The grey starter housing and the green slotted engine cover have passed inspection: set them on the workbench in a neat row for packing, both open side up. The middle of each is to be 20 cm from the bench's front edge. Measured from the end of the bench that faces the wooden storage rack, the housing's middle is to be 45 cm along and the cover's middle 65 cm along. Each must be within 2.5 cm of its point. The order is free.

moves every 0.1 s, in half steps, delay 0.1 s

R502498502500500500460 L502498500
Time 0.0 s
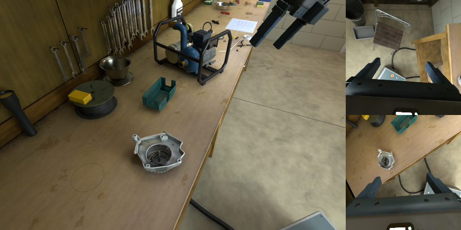C543 R555553369458590509576530557110e615516446 L608565173457590494428470563110e716506146

R496504500502496500460
R486512498504488502460
R476522496506480502500
R468530494506476502460
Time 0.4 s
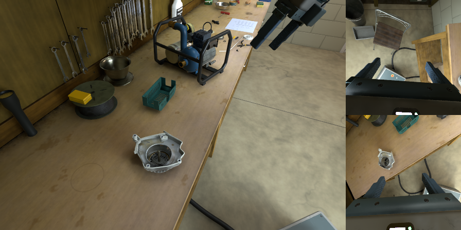C543 R553555369457590509573529562070e612519446 L608565172457590494428470563110e716505146

R460538494508472502460e456590500
R456542494508470502460e442628491 L502498502
R450550489508466504466e436646483
R444558485510464504500
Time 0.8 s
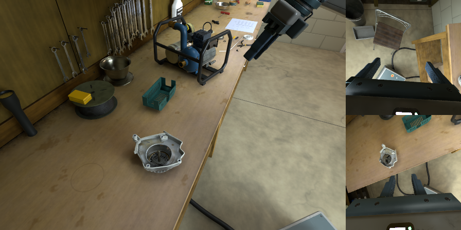C543 R545562367455589504560527576026e603538445 L608566173457590494428470563110e716506146

R438570481510460506500
R434576477512458506500
R432582477512456506500
R430586473512456506500
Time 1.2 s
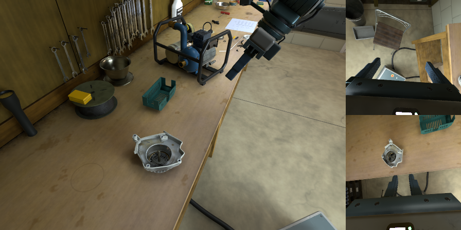C543 R534575363452588498538523590026e596565438 L608565173457590494428470563110e716506146

R428592475512456506500
R428596473514458508500
R428598473514458508500
R428598473514458508500
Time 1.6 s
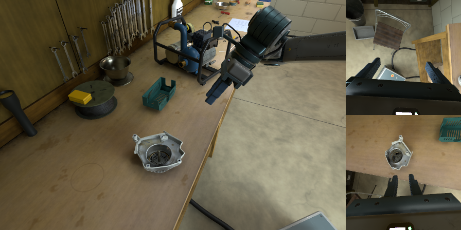C543 R521592358450586492513517598026e595590425 L608565173457590494428470563110e716506146

R426594473516458510500
R426590475516458510500
R428586477516460512500
R430580479514462512500
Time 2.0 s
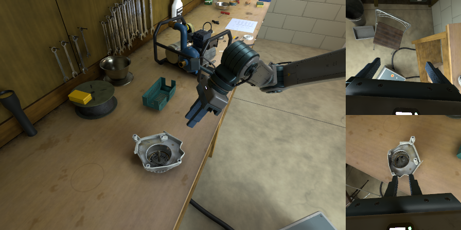C543 R508609354448585486487508599026e596608411 L608566173457590494428470563110e716506146

R436572481512466512500
R444564481510470510500
R460546486506478506500
R480524492
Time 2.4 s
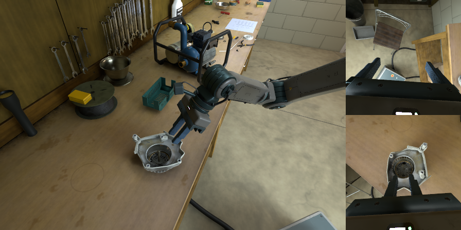C543 R498621350447583482468501595026e597616401 L608566173457590494428470563110e716506146

R494506500
hold
R502496502500500502500
hold
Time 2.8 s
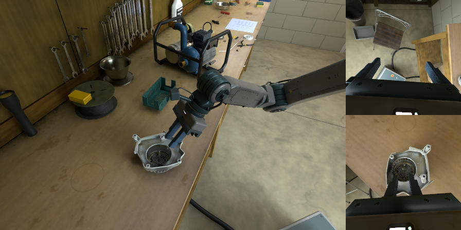C543 R497622350447582481466500594026e597616400 L608566173457590494428470563110e716506146

R494506500
R484520496
R472538492
R464552490
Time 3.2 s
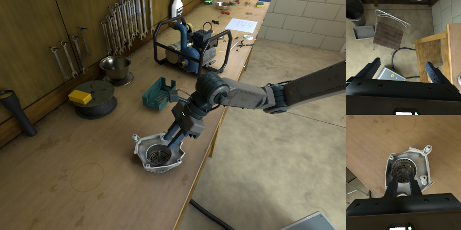C543 R494625349446582481466500594026e596618397 L608566173457590494428470563110e716506146

R462556488
R466548490
R474538492
R480528494
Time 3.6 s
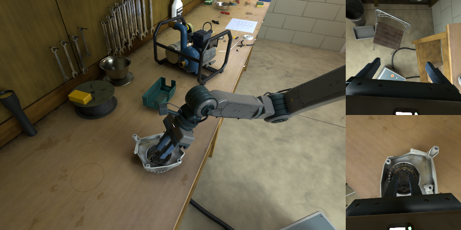C543 R488634347447582481466500594026e595622390 L607566172457590494428470563110e716506146

R488518498
R494508500
hold
hold
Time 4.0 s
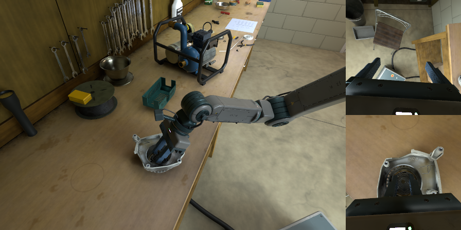C543 R486637346446582481466500594026e595622387 L608566173457590494428470563110e716506146

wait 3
R504496502
hold
hold
R502496502
hold
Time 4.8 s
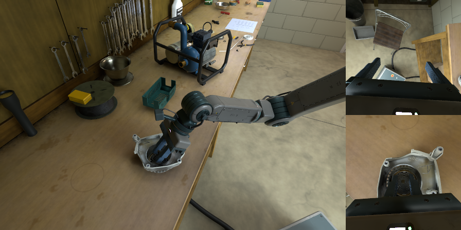C543 R486637346446582481466500594026e595622388 L608566173457590494428470563110e716506146

hold
R502498502500500500474
hold
hold
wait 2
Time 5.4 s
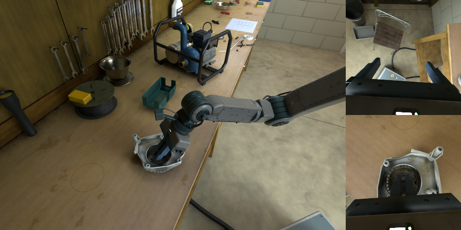C543 R486637346447582481466500594008e595622388 L608566173457590494428470563110e716506146

hold
R502494500
R502476500
R502456500
R502442502
R502442502
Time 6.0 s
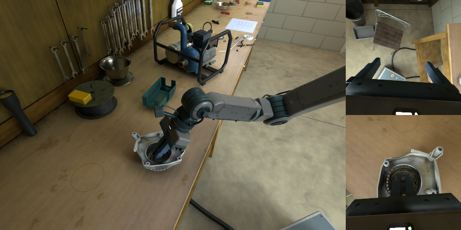C543 R486632346447582481466500594008e593621389 L607566173457590494428470563110e716506146

R502458502
hold
hold
hold
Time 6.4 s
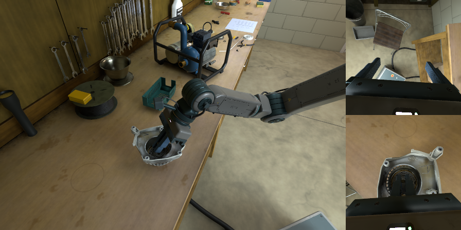C543 R486627346447582481466500594008e591619389 L608566173457590494428470563110e716506146

R490494488500498502500
R474492474500496502500
R453490451500492500500
R437490435500486500500
R425490421500482500500
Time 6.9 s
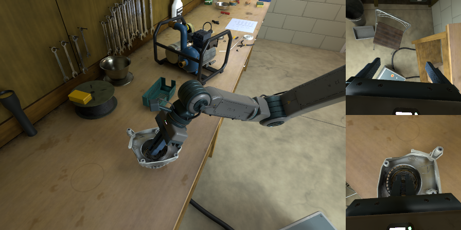C543 R481626341447582479463500593008e585619379 L608565173457590494428470563110e716506146

R419492415500480502500
R417496413500478502500
R417500415500480502500
R425514423500482502500
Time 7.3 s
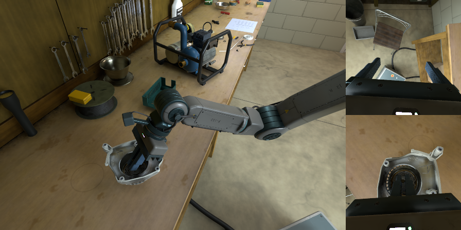C543 R466626326450582473452500588008e573614361 L607566172457590494428470563110e716506146

R437526433500486502500
R458538458
R478538480
R494536496
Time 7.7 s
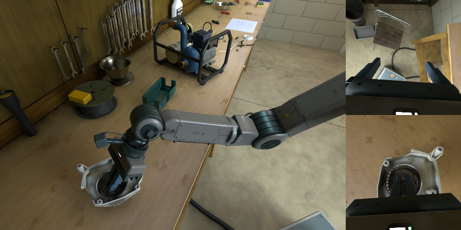C543 R456631315452582469445500584008e568610352 L607566172457590494428470563110e717506146

R502530502
R504518504
hold
hold
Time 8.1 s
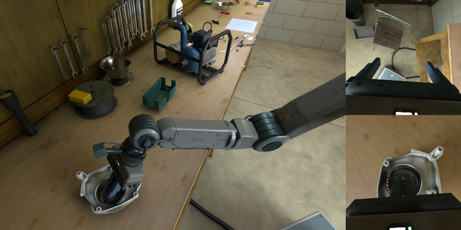C543 R456637315452582469445500584008e569611351 L608565173457590494428470563110e717506146

hold
R500498500500500500518
hold
hold
R502498502
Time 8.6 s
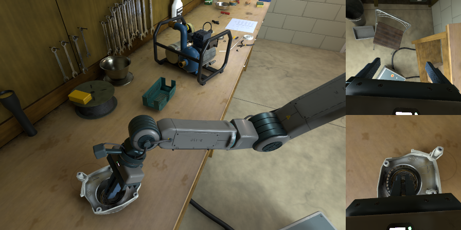C543 R455637315452582469445500584008e568610351 L608566172457590494428470563110e717506146

hold
hold
R506492504
R512480508
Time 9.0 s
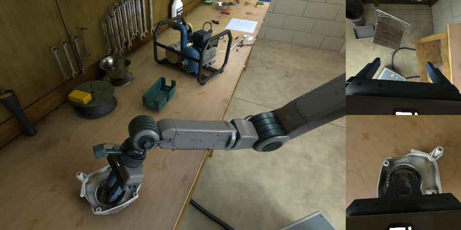C543 R456637315452582469445500584026e569610351 L608566172457590494428470563110e716506146

R524460516
R538438526
R550422543500506500500
R557418563500516500500
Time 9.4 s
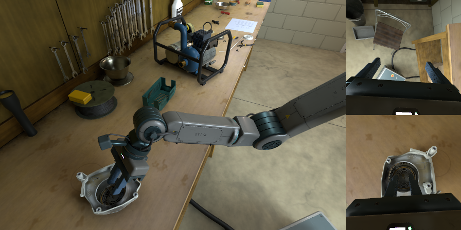C543 R461628319451582469446500584026e571612356 L607566172457590494428470563110e716506146

R559428585500528498500
R557444607500536498500
R553464621498540498500
R549478627498544496500
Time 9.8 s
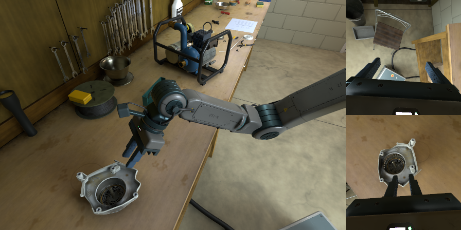C543 R470617335447582479463500593026e576615371 L608566172457590494428470563110e717506146

R545488626500544496500
R541490624500546496500
R541492622500546496500
R541492620500546496500
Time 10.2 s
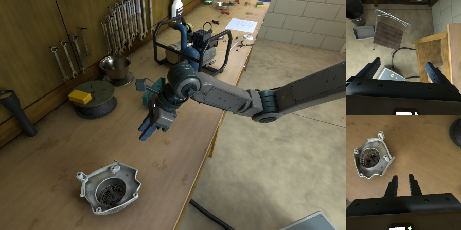C543 R477616357445583494490501599026e582613389 L608566173457590494428470563110e716506146

R541492620500544498500
R543492622500544498500
R543492626500544496500
R545492628500544496500
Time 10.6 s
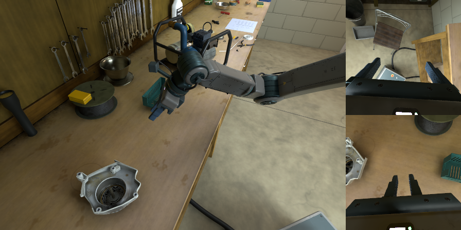C543 R484615378447584508517501599026e589606407 L608566173457590494428470563110e716506146

R541498628500540496500
R535508620500536498500
R521516600500528498500
R509522568500520498500
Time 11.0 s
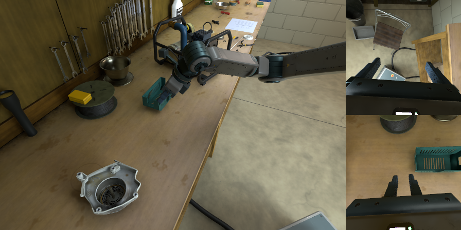C543 R490616399451585520539501592026e596595423 L608565173457590494428470563110e716506146

R500518538
R498512514
hold
R502498500
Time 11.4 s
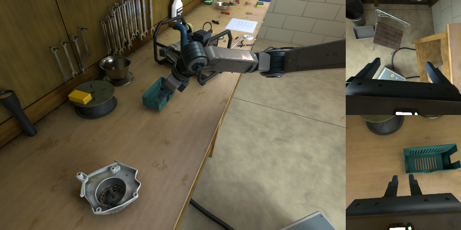C543 R489619404453585522543500590026e597594424 L607566173457590494428470563110e716506146

hold
hold
hold
hold
hold
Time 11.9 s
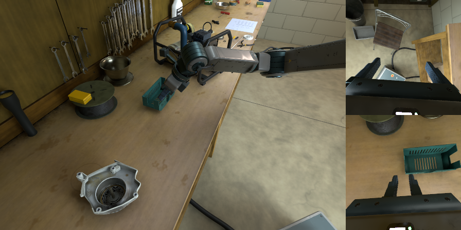C543 R489619404453585522543500590026e597594424 L607566173457590494428470563110e716506146

R502498498
hold
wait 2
R496510510
R488526520
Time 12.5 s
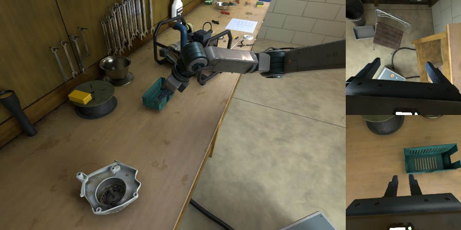C543 R489619404453585522543500590026e597594424 L608565173457590494428470563110e716506146

R478546526
R470558524
R470556520
R474546514
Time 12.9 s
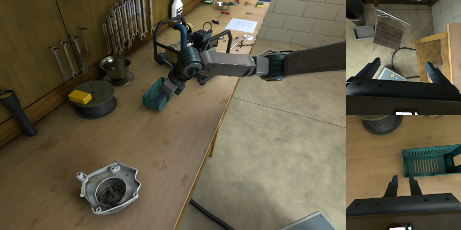C543 R485627408453585522543500590026e596599420 L608565173457590494428470563110e716506146

R482534512
R488526508
R494514506502500502500
R498506502
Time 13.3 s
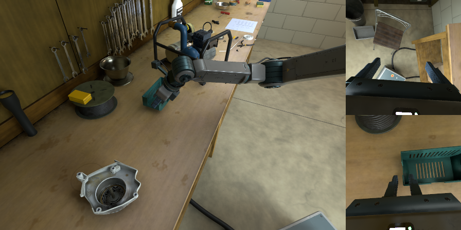C543 R481634410453585522543500590026e595602416 L607566173457590494428470563110e716506146

hold
hold
hold
R502496500500500500474
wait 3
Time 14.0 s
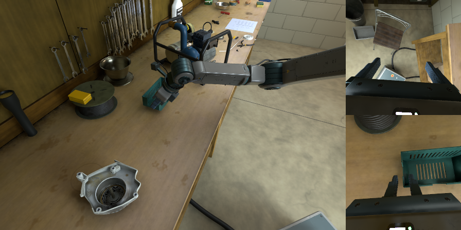C543 R481634410452585522543500591026e594602416 L608565173457590494428470563110e716506146

hold
hold
R502488502
R502468502
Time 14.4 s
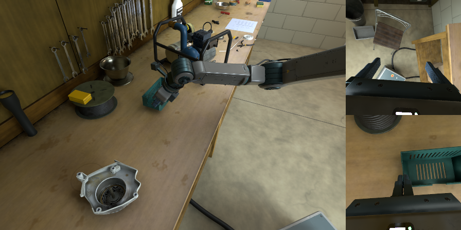C543 R481634410452585523543500591002e594602416 L608565173457590494428470563110e716506146

R502450502
R502440500
R504450500
R502466500
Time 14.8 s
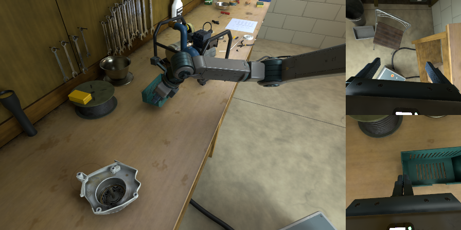C543 R481627410453585522543500590002e593598418 L608565173457590494428470563110e716506146

hold
hold
hold
hold
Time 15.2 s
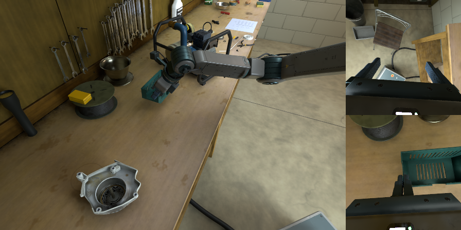C543 R481624410452585522543500591002e593598418 L607565173457590494428470563110e716506146

R510496482502488500500
R516494462502476500500
R521492448502464500500
R521492444500458500500
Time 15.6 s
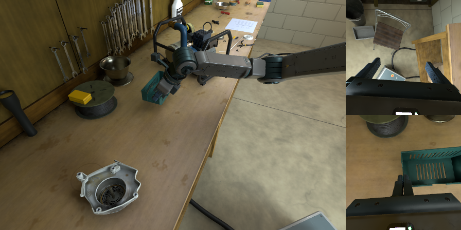C543 R482624405450585517532499595002e595597420 L607565173457590494428470563110e716506146

R521494444500454500500
R521494446500454500500
R519496448500454500500
R519494452500454500500
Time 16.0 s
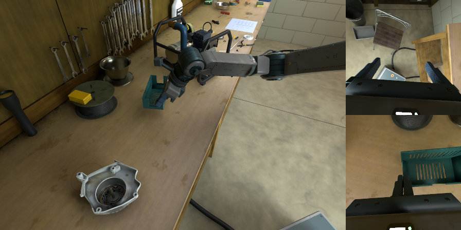C543 R486624395447585503505499600002e598596424 L608565173457590494428470563110e716506146

R518496454500454500500
R518494454500452500500
R520496454500452500500
R520496454500454500500
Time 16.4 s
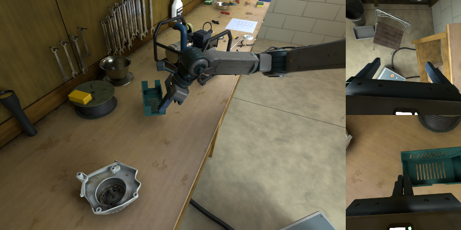C543 R489624387449585488476500597002e600594426 L608565173457590494428470563110e716506146

R520496454500454500500
R520496454500454500500
R520496454500454500500
R520496454500454500500
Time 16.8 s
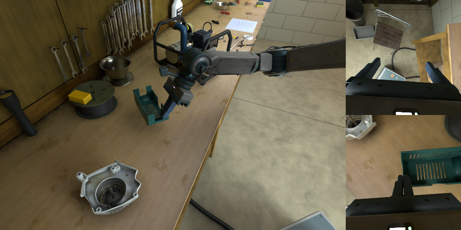C543 R492624379455585474450500587002e600594426 L608565173457590494428470563110e716506146

R522498454500454500500
R522498454500454500500
R525502452500454502500
R525504448500452502500
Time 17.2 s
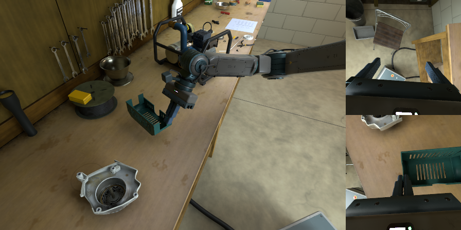C543 R496624371464585462428500569002e598597423 L608565173457590494428470563110e716506146

R527512446500454500500
R527520446500456500500
R522532458500468500500
R516540470500482502500
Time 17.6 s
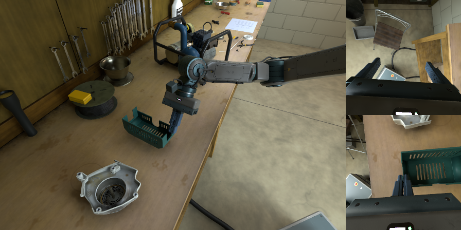C543 R500628362475585454412500548002e596602417 L608566173457590494428470563110e716506146

R510542486
R506536496
R502522500
hold
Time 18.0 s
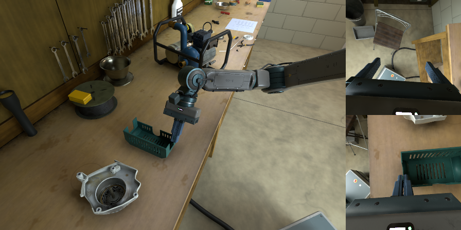C543 R501634360476585453411500546002e598606414 L608565173457590494428470563110e716506146

hold
hold
hold
R502502502500500498524
hold
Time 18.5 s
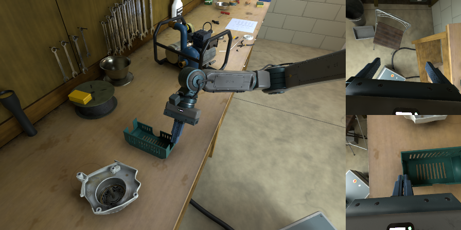C543 R501634360476585453411499546002e598606414 L608566173457590494428470563110e716506146

hold
hold
R502498500
hold
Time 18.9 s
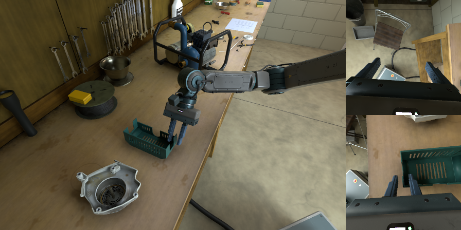C543 R501635360476585453411500546026e598606414 L607566173457590494428470563110e716506146

R502494502
R506484508500500502500
R510470516
R518446528
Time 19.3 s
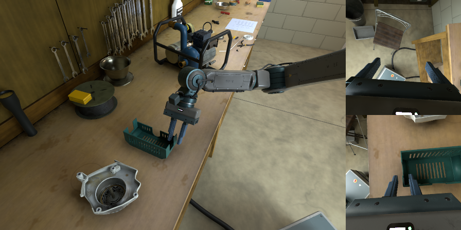C543 R501633361476585454411499546026e598604416 L607566173457590494428470563110e716506146

R524424540
R527402548
R529390550
R528384542
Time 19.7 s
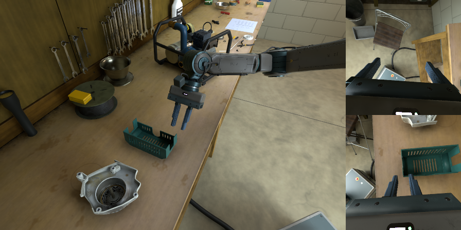C543 R505618369475585454411499546026e600589430 L608565173457590494428470563110e716506146

R522388532
R516406522
R510430514
R506460508
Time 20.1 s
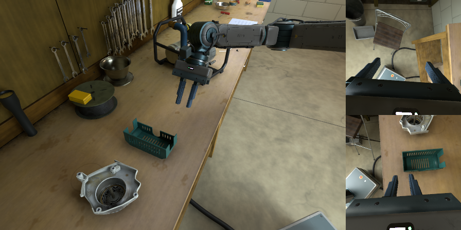C543 R508601373475585454411499546026e601569439 L608565173457590494428470563110e716506146

hold
hold
hold
hold
hold
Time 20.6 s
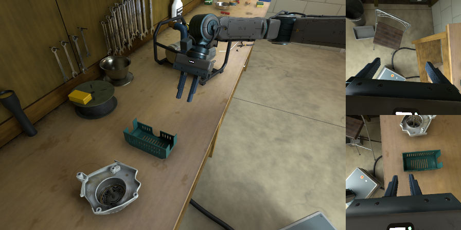C543 R508600374475585454411499546026e601567440 L608565173457590494428470563110e716506146

hold
R504498500
hold
hold
R504496502
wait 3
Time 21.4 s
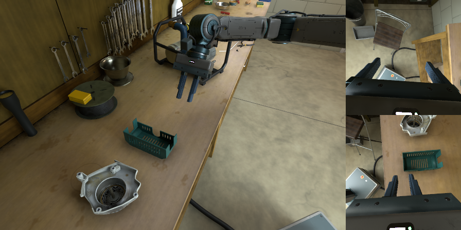C543 R508599374476585453411499546026e601566440 L608565173457590494428470563110e716506146

hold
hold
hold
hold
